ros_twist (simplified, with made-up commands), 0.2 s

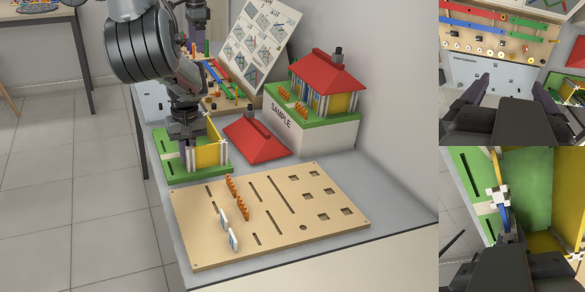R 163 -125 27, 0 0 -100, 100 -1 0, 13. L 300 280 196, 0 0 -100, 0 -100 0, 94. Base. Camera 2 -941 611, 24 80 -55, 95 -30 -1

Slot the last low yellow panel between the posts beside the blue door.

right_twist: {linear: {x: 0.000, y: 0.000, z: 0.000}, angular: {x: 0.00, y: 0.00, z: 0.00}}
right_gripper: {position: 0.017}
left_twist: {linear: {x: 0.000, y: 0.000, z: 0.000}, angular: {x: 0.00, y: 0.00, z: 0.00}}
left_gripper: {position: 0.094}
cmd_vel: {linear: {x: 0.000, y: 0.000}, angular: {z: 0.00}}
